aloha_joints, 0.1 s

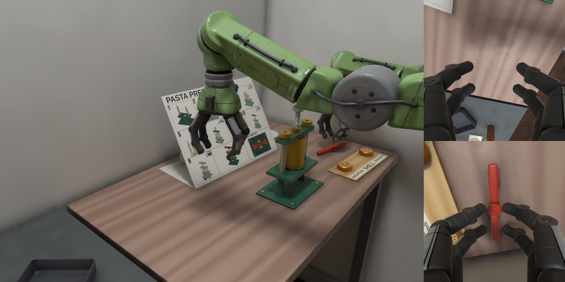R joints 13 23 43 27 38 -113 35, 609 -317 62, 0 1 -100, 98 -19 0, 22, tips 18 -19 146, 18 19 146, -18 19 146, -18 -19 147. L joints 8 30 43 39 120 148 126, 629 279 200, 0 0 -100, -97 -25 0, 60, tips 19 38 146, 18 -38 147, -18 -37 146, -18 37 146. Torso joints 741. Base. Camera 149 817 522, 63 -67 -39, -73 -68 0
[0.147, 0.528, 0.756, 0.682, 2.094, 2.577, 2.204, 0.47, 0.019, 0.038, 0.146, 0.018, -0.038, 0.147, -0.018, -0.037, 0.146, -0.018, 0.037, 0.146, 0.226, 0.396, 0.749, 0.475, 0.657, -1.979, 0.619, 0.17, 0.018, -0.019, 0.146, 0.018, 0.019, 0.146, -0.018, 0.019, 0.146, -0.018, -0.019, 0.147, 0.741, 0.000, 0.000, 0.000]

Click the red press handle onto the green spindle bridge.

[0.147, 0.528, 0.755, 0.682, 2.094, 2.577, 2.205, 0.48, 0.019, 0.038, 0.146, 0.018, -0.038, 0.147, -0.018, -0.038, 0.147, -0.018, 0.038, 0.146, 0.227, 0.401, 0.725, 0.476, 0.643, -1.952, 0.604, 0.18, 0.018, -0.019, 0.146, 0.018, 0.020, 0.146, -0.018, 0.019, 0.146, -0.018, -0.019, 0.147, 0.741, 0.000, 0.000, 0.000]
